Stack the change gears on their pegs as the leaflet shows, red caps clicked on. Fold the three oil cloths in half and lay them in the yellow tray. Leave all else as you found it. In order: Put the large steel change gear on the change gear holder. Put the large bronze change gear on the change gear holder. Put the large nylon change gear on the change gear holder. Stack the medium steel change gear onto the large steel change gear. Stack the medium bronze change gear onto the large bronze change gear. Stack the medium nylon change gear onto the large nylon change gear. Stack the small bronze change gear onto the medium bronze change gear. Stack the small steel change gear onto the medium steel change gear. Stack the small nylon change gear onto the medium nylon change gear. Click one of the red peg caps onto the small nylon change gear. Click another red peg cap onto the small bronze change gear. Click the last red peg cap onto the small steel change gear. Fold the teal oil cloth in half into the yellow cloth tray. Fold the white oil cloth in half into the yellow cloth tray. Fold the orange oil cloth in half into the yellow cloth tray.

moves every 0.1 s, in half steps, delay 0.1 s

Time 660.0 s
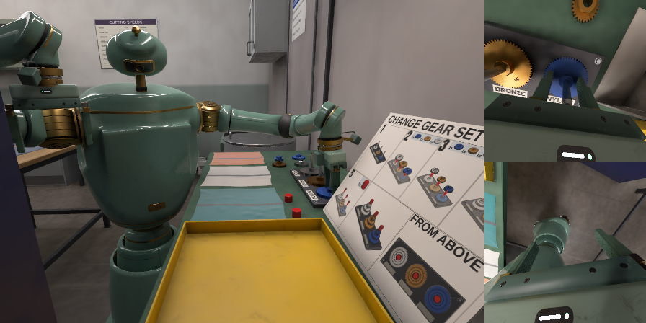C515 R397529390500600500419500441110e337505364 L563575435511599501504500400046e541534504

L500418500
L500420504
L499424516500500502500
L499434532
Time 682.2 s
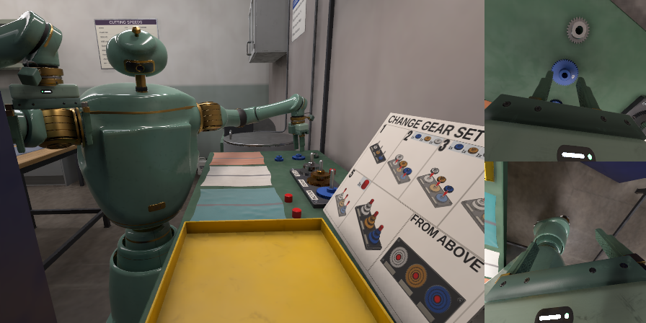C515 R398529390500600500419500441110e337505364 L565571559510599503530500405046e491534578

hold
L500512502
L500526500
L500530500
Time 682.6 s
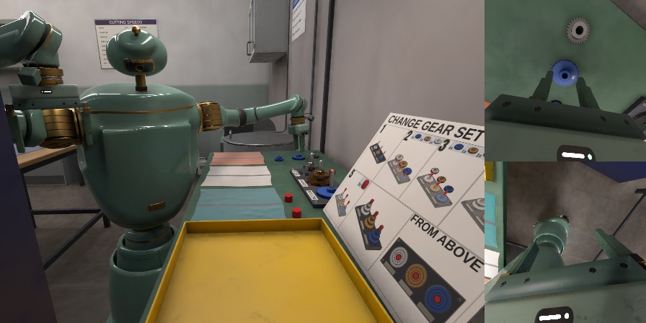C515 R397529390500600500419500441110e337505364 L565573559510599503530500405046e491535578

L500526500
L498520500
L500512500e498514498
L500506500
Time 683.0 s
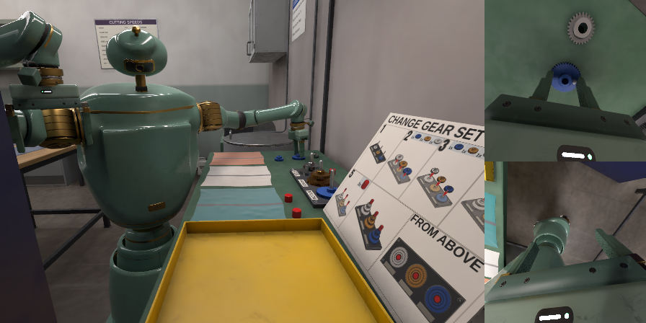C515 R397529390500600500419500441110e337505364 L565578559510599503530500405046e491537578

hold
hold
L500502502500500500468
hold
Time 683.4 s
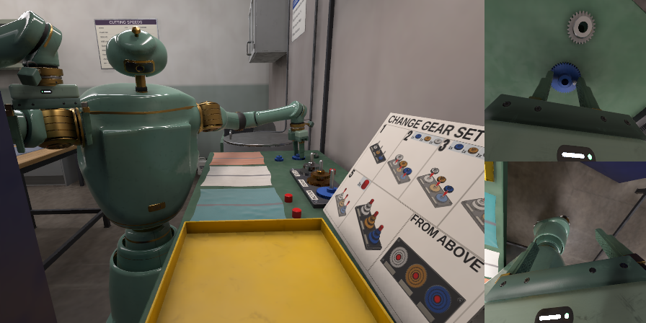C515 R397529390500600500419500441110e337505364 L565578559510599503530500405041e491538577

hold
hold
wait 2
L500472500
L500442498e508470501
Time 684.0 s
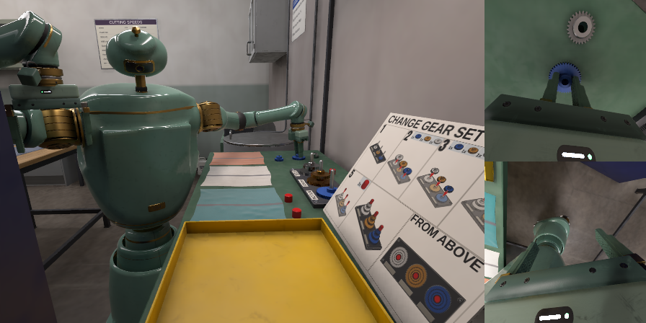C515 R397529390500600500419500441110e337505364 L565578559510599503530500405025e491536578

L499426494e510460501
L499424494e514458499
L499426490
L500430478
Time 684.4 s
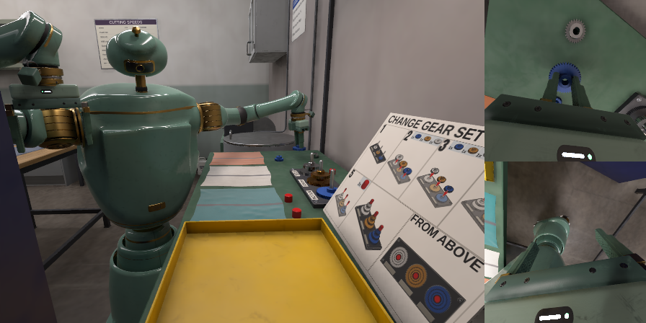C515 R397529390500600500419500441110e337505364 L565563558510599503530500405025e493528578

L500440456500502500500
L500450432500506500500e525464488
L498470412500508500500e533476483
L500488402500506500500e538482479
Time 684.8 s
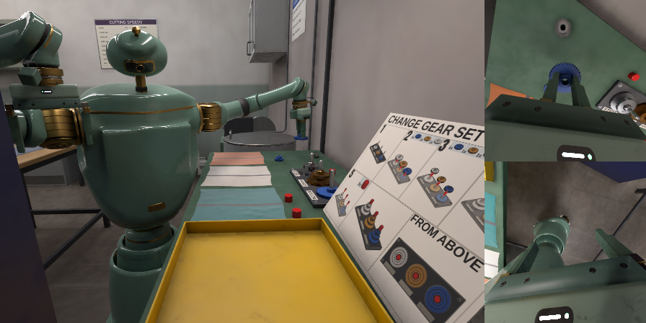C515 R397529390500600500419500441110e337505364 L565551546510599503527500404025e498519575

L499496398500506500500e544486474
L499498396500508500500e550490470
L497498396498508500500e551494465
L497500398498506500500e555498459
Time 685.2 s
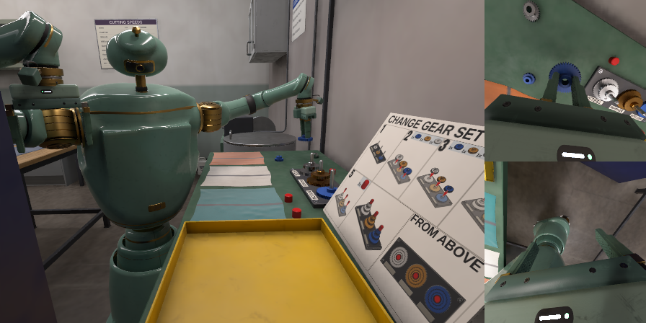C515 R397529390500600500419500441110e337505364 L565550524510599503522501403025e509517569

L499500396500506500500e558502453
L499498396500508500500e561504445
L499498396498508500500e561512439
L499498396498506498500e562522430
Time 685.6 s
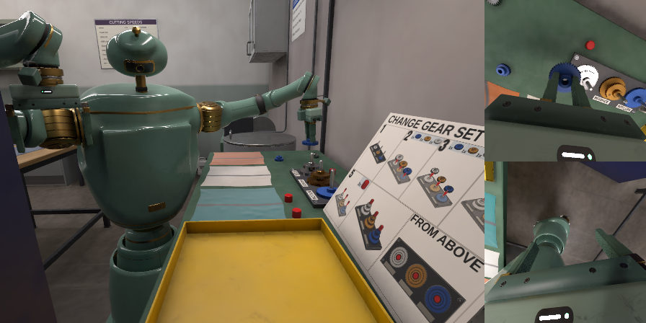C515 R397529390500600500419500441110e337505364 L564550502510599502517501402025e522518557

L499500398500506498500
L499498396500508500500
L497500396500508500500
L497500394498506498500e542516408
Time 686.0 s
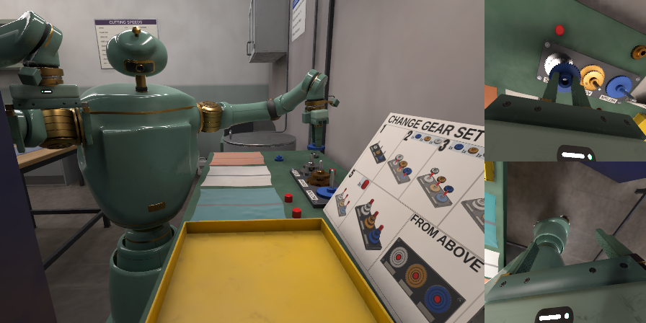C515 R397529390500600500419500441110e337505364 L564551479510600502512501401025e535525538

L497500396498506498500e533498413
L497498396498508500500e527486411
L499498398500508500500e521482412
L499500400498506498500e515478414
